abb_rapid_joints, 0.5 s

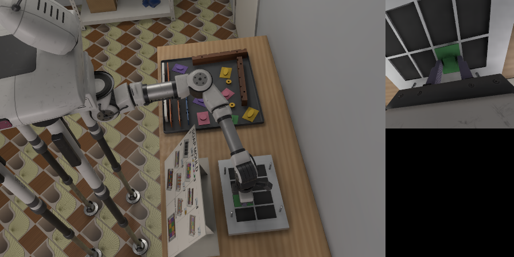R joints -3 94 109 88 86 71 -76, 677 -349 39, 1 1 -100, -14 -99 -1, 37. Torso joints 684. Base. Camera 445 -861 1336, 7 56 -82, 97 -23 -7
MoveAbsJ [-3.0,93.6,109.0,87.9,86.2,71.4,-75.9], vmax, fine, tool0;
g_MoveTo 36.8;
Set_torso [684.1];
Set_base [0.0,0.0,0.0];

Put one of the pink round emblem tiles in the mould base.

MoveAbsJ [-4.0,96.5,106.3,89.2,83.2,74.2,-75.5], vmax, fine, tool0;
Set_base [-0.1,0.1,0.0];
